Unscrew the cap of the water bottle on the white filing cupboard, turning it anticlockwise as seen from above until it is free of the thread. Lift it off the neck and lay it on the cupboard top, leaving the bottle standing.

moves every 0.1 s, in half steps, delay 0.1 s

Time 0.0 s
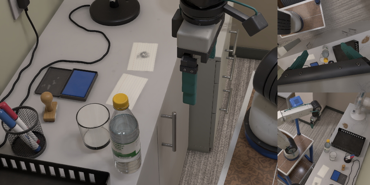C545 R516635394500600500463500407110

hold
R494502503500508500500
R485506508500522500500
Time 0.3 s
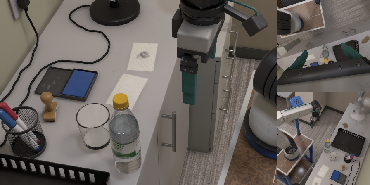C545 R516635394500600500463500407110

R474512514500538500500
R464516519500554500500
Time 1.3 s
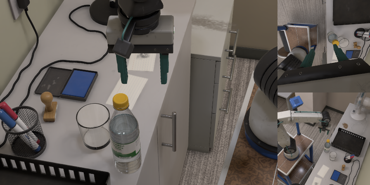C545 R491649409500600500401501517062

R451540527500582502500
R457538525502574500500
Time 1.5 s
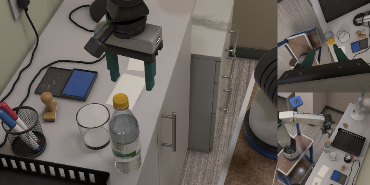C545 R485654412500600499412500548062

R470530517502560500500
R479522511500544502500
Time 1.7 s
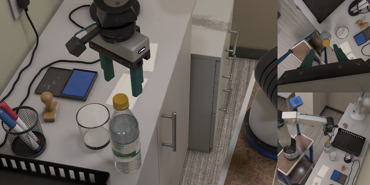C545 R481658414501600500428500569062

R489512508500524502500
hold
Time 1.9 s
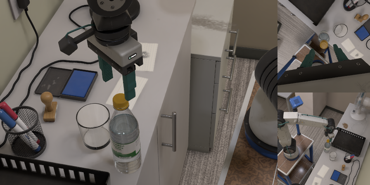C545 R479660415500600500439500579062

R500502500500502500500
hold
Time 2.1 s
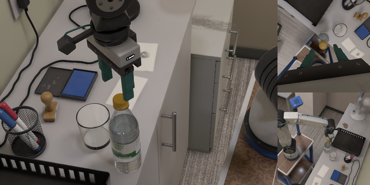C545 R478660416500600500440500580062

R500500500
R502504500
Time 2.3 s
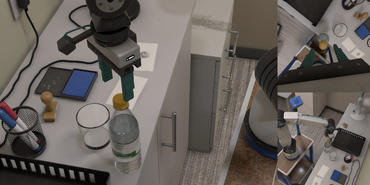C545 R478660416500600500440500580062

R502514498
R502526498
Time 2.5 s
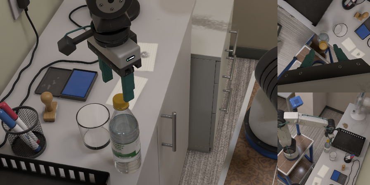C545 R479661416500600500440500580062

R502534498
R502532500
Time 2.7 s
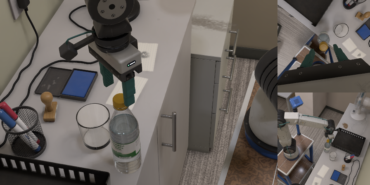C545 R479664415500600500440500580062

R502526500
R500514500
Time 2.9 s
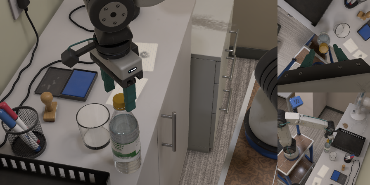C545 R479668415500600500440500580062

R500504500
hold
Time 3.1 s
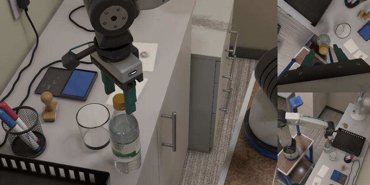C545 R479669415500600500440500580062

hold
R500500500500500500460
R500500500500500500460
R500500500500500500460
hold
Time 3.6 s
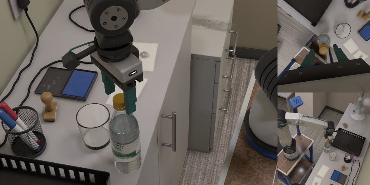C545 R479669415500600500440500580062

hold
R500500500500500500484
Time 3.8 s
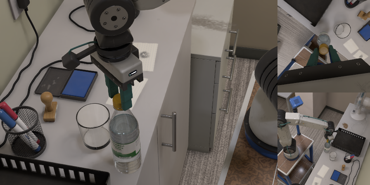C545 R479669415500600500440500580032

hold
R500504500
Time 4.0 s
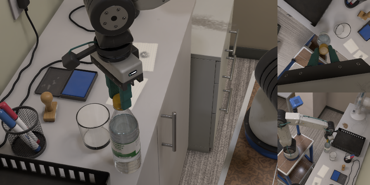C545 R479669415500600500440500580032

R500508500
R500514500
R500520500
R500524500500496500500
R500524500500492500500
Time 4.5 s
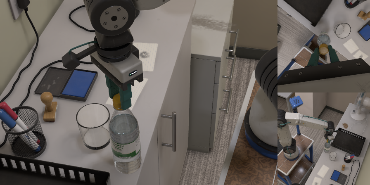C545 R479669415500600500440500580031

R500524500500490500500
R500524500500490500500
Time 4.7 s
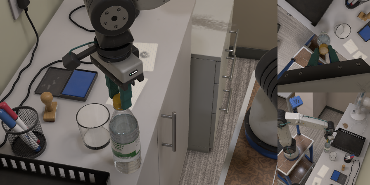C545 R479669415500600500438500579031

R500524500500490500500
R500524500500488500500
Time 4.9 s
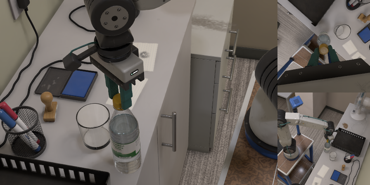C545 R479669415500600500435500576031

R500524500500488500500
R500524500500490500500
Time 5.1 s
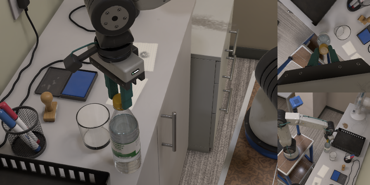C545 R479669415499600500432500574031

R500524500500484498500
R500524500500474498500
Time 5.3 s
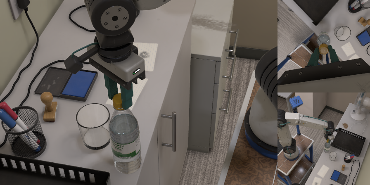C545 R479669415499600500430499571031

R500524500500458500500
R502524500500440500500
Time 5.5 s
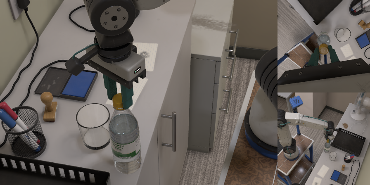C545 R479669415500600500423500564031

R500524500500420498500
R500524500500402498500
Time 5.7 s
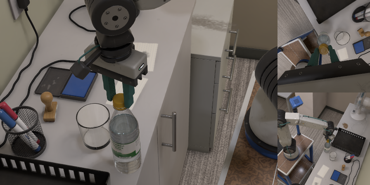C545 R479669415499600500411499546031

R500524500500392500500
R500524500500388500500
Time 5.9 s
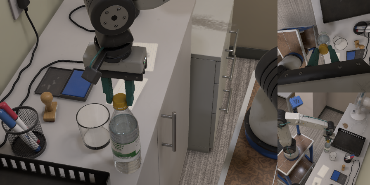C545 R479669415500600500401500512031

R500522500500388500500
R500522500500388500500
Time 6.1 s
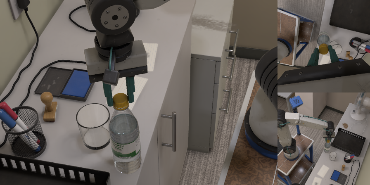C545 R479669415500600500405499470031

R500520500500388500500
R500518500500388500500
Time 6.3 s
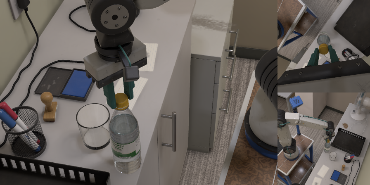C545 R479669415500600499425499434031

R500518500500388500500
R500516500500390500500
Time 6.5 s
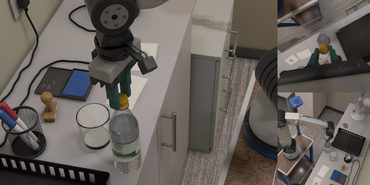C545 R479669415500600499459499409031

R500516498500390500500
R500514498500388500500
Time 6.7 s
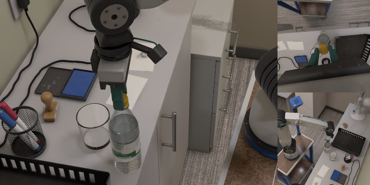C545 R479668415500600500499500400031

R500512500500388500500
R500512500500388500500
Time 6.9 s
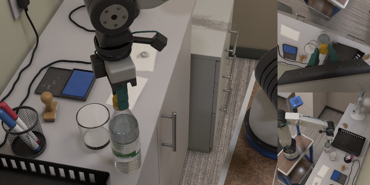C545 R479668415500600500540500408031

R500510498500388500500
R500508498500390500500
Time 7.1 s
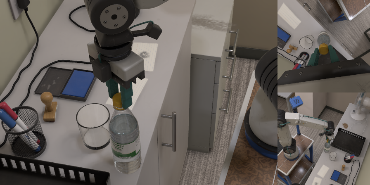C545 R479668415500600500574500433031

R500508500500390500500
R500506500500388500500
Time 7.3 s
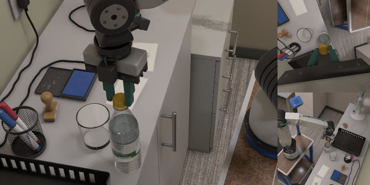C545 R479668415500600500595500468031

R500506500500388498500
R500504498500388500500
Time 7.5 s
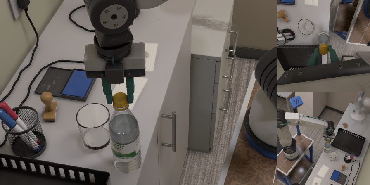C545 R479668415500600500600500509031

R500504500500390500500
R500504500500390500500
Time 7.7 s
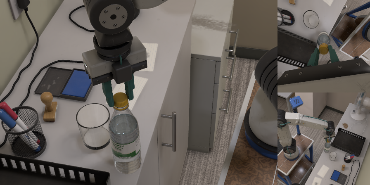C545 R479668415500600500587500549031

R502502500500398500500
R502502500500414500500
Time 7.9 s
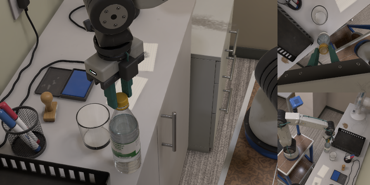C545 R479668415500600500560500580031

R500502500500434500500
R500500500500452498500
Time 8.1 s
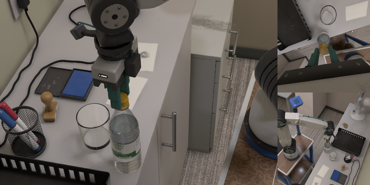C545 R479668415500600500530500595031

R500496500500470500500
R500488500500488500500
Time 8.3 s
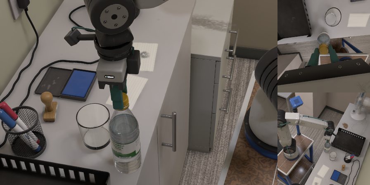C545 R479668415500600500511500599031

R500478500
R500472500
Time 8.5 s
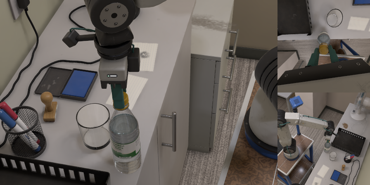C545 R479667415500600500506500600031

R500478500
R500490500
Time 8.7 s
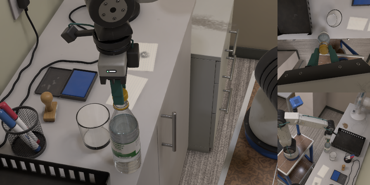C545 R479664415500600500506500600031

hold
hold
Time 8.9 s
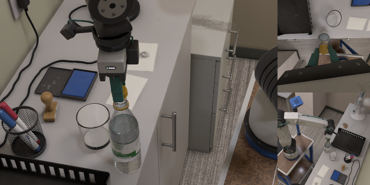C545 R479663415500600500506500600031

R500500502
R504498514500502500500
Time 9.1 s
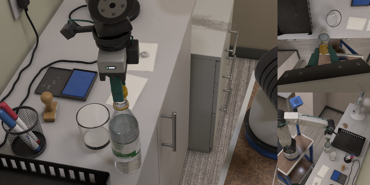C545 R479663415500600500506500600031

R509496531500506500500
R514498557500510500500
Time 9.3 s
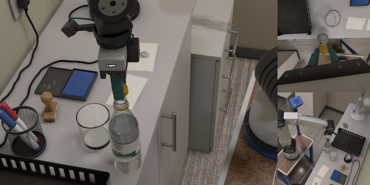C545 R480662418500600500507500600031

R522504578500514500500
R526518591502516500500
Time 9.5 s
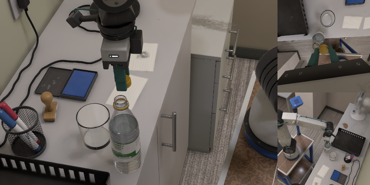C545 R481662425500600500512500599031

R526534595502518500500
R523554590502520500500
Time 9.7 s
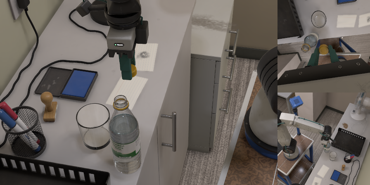C545 R484665435500600500518500598031

R520570580502520500500
R516584564502518500500
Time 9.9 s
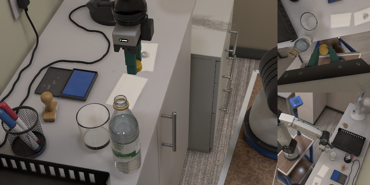C545 R487672444500600500526500597031

R514594553502518502500
R512602539500518502500
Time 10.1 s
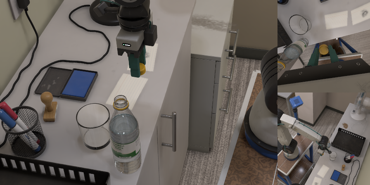C545 R488681451500600500532500595031

R508606529500518500500
R505608519
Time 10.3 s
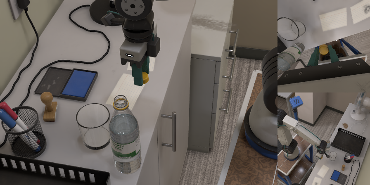C545 R489693455500600500539500592031

R504606512
R503594506
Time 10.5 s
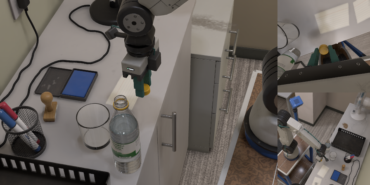C545 R490705457501600500541500591031

R500578502
R500552500
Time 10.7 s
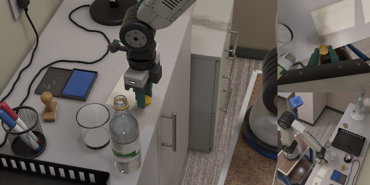C545 R490715457501600500541500591031

R500532500
R500518500
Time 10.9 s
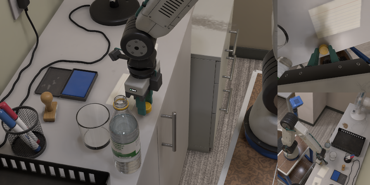C545 R490720457500600500541500591031

R500514500
hold
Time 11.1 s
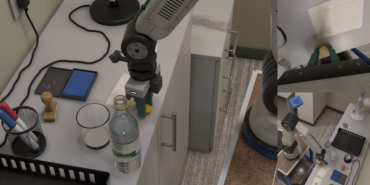C545 R490721458500600500541500591032

hold
R500506500500500500512
R500502500500500500519
hold
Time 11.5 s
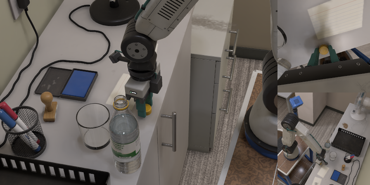C545 R490721458500600500541500591036

hold
hold
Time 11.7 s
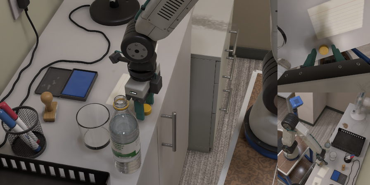C545 R490722458500600500541500591050

R500496500
R500480500
